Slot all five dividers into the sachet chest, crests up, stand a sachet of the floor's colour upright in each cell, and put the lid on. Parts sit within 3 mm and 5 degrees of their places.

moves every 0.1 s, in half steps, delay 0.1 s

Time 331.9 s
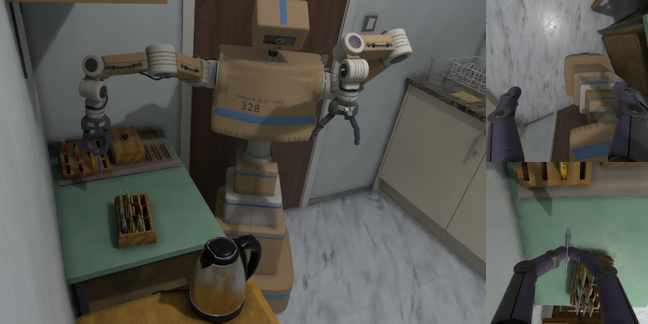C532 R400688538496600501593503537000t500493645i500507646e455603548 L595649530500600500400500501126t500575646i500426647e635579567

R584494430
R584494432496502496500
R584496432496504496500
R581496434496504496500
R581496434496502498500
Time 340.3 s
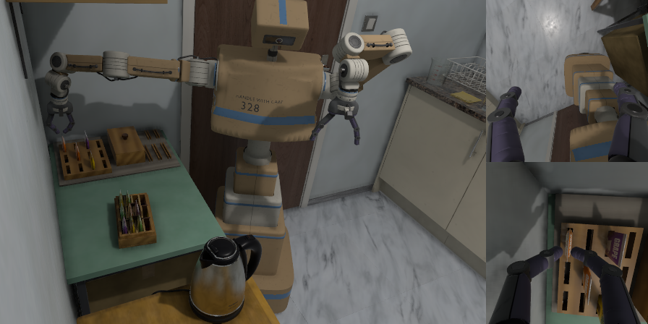C532 R341705599485598516589507545009t500487646i500512646e405625587 L595649530500600500400500501126t500575646i500426647e636579567

R502532504t500504500i500496500
R502528504t500504500i500495500
R504514502t500504500i500495500
R504502500t500500501i500499500
Rt500508496i500488494
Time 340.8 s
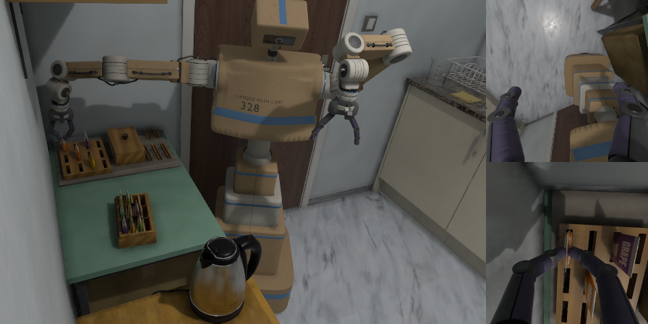C532 R341711600485598516590507544001t500491646i500508647e405628588 L595649530500600500400500501126t500575646i500426647e636579567

Rt500516491i500476486
Rt500522486i500468479
Rt500521488i500469480
hold
R502494502
R502488502
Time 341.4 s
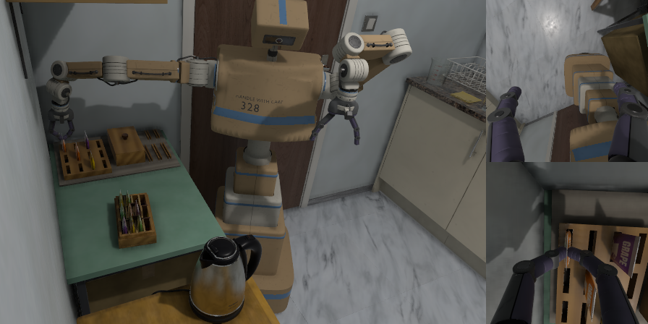C532 R341712600485598516590507544000t500493645i500507646e405628588 L595649530500600500400500501126t500575646i500426647e636579567

R504478502
R504454500
R510432495
R530422480
R549422462502502498500
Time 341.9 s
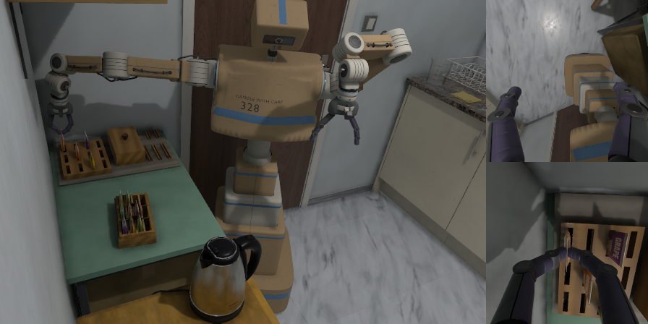C532 R342701599485598516589507544000t500493645i500507646e408620583 L595649530500600500400500501126t500575646i500426647e636579567

R567432445502504498500e554448424
R577448438e567452419
R584470432500504498500
R586490430502504496500
R590498427502504496500e575488434
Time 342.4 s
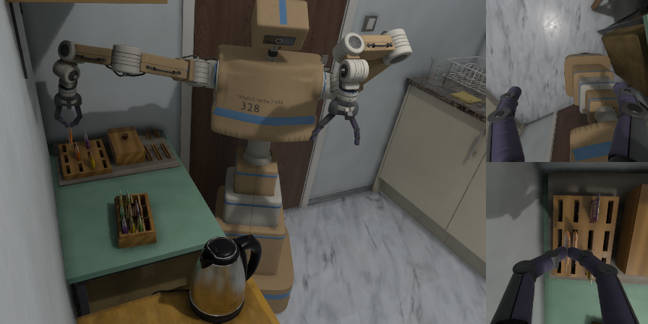C532 R360688582485598516591507542000t500493645i500507646e426611562 L595649530500600500400500501126t500575646i500426647e636579567

R590500429502504496500e576482446
R590498429500504496500
R588496429500504496500
R588498429
R588498427502504496500
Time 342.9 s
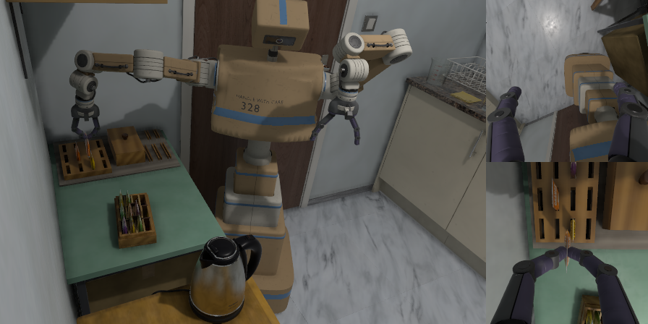C532 R383688563488598518592505539000t500493645i500507646e447608549 L595649530500600500400500501126t500575646i500426647e635579567

R586496428
R586496430500504498500
R588498431500504498500
R588498427500504496500
R586496426
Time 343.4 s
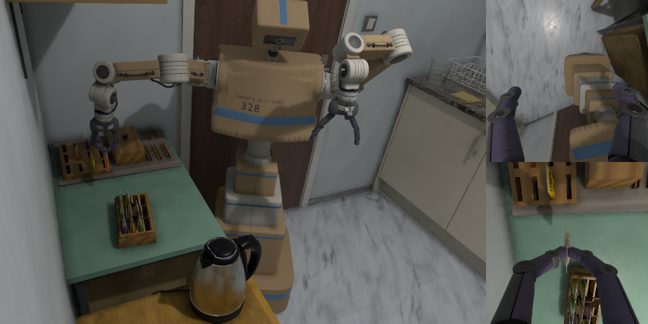C532 R406688543490598519593503536000t500493645i500507646e466606544 L595649530500600500400500501126t500575646i500426647e635579567

R586496428500504498500
R586498430500504498500
R582498432
R566496445498502496500
R549496460
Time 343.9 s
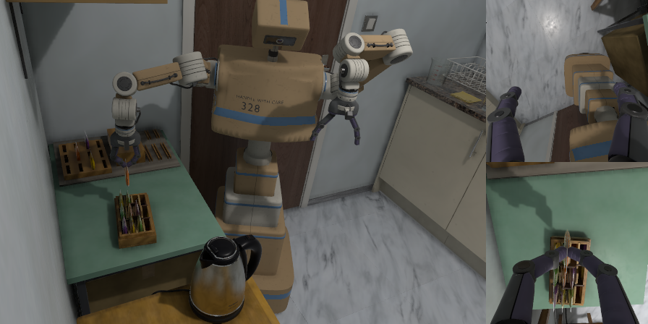C532 R428688523491598520594501533000t500493645i500507646e475605545 L595649530500600500400500501126t500575646i500426647e635579567

R525498482498502498500
hold
R500496502
hold
R500500502
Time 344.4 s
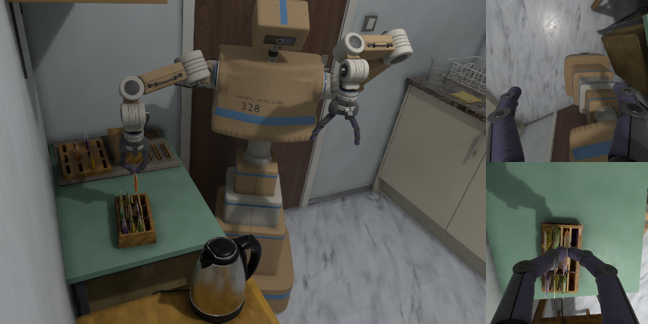C532 R433688519493598520595500532000t500493645i500507646e475604545 L595649530500600500400500501126t500575646i500426647e636579567

R498512502
R494526502
R496532502
R500532502
R502524504
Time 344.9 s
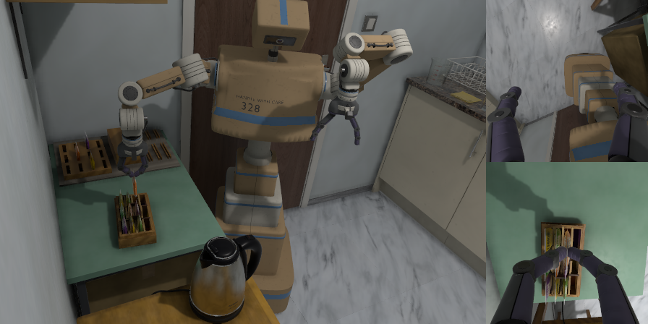C532 R432694519493598520595500532000t500493645i500507646e474609543 L595649530500600500400500501126t500575646i500426647e636579567

R502518502
R502518500
R502522498
R502522498
R502522500
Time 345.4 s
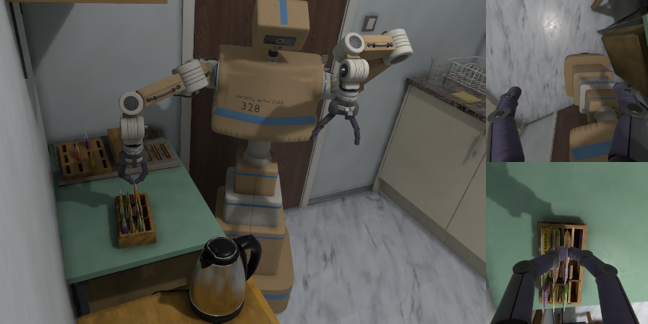C532 R432701518493598520595500532000t500493645i500507646e474613542 L595649530500600500400500501126t500575646i500426647e636579567

R502530504
R500538504
R500538504
R500530504
R502518504
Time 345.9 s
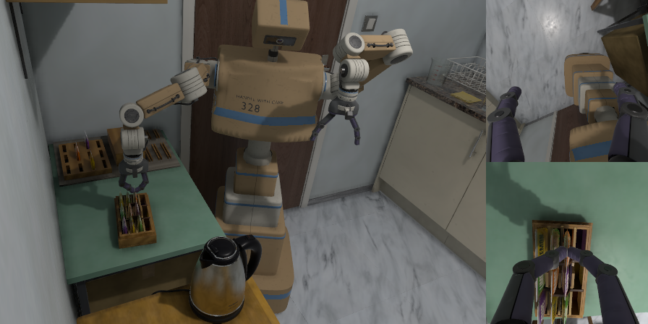C532 R432710519493598520595500532000t500493645i500507646e473619540 L595649530500600500400500501126t500575646i500426647e636579567

hold
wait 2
Rt500516492i500476487
Rt500505497i500491496
Rt500499500i500501500
R502494502500502500500t500497500i500503500
